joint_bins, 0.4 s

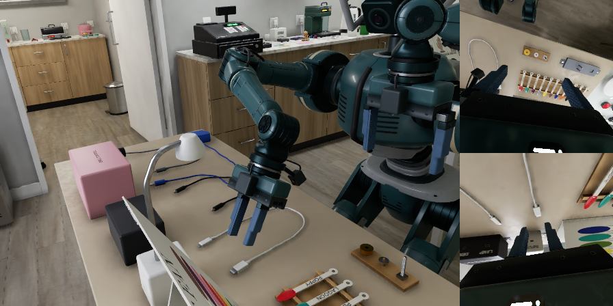R joints 107 1 -108 80 -99 67 -104, 549 77 70, 49 7 -87, -14 99 0, 34. L joints 148 56 -117 116 -53 98 -125, 340 241 232, 0 0 -100, 0 100 0, 110. Torso joints 257. Base. Camera 859 565 484, -48 -79 -39, -84 54 -6

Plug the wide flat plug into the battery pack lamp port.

115 123 119 123 114 115 134 78 128 128 128 128 128 128 128 255 128 128 128 128
